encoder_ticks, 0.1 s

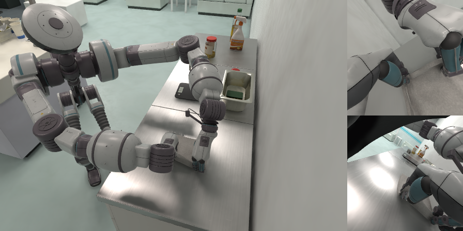R joints 124 -6 -83 43 135 -91 -87, 754 275 32, -19 18 -97, -71 66 26, 0, tips 21 47 153, 30 63 155, 5 59 153. L joints -32 125 62 83 119 -47 -26, 871 350 29, 0 0 -100, -74 67 0, 0, tips 22 -47 154, 30 -64 155, 6 -60 154. Torso joints 273. Camera 1319 -6 805, -67 35 -66, 47 88 0
3462,1985,1103,2539,3589,1012,1061,0,21,47,153,30,63,155,5,59,153,1687,3466,2753,2992,3398,1510,1757,0,22,-47,154,30,-64,155,6,-60,154,273

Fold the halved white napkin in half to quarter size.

3463,1986,1102,2535,3585,1009,1057,0,26,80,139,28,41,145,7,53,149,1686,3469,2753,2990,3398,1511,1759,0,26,-83,138,28,-40,144,7,-53,149,273
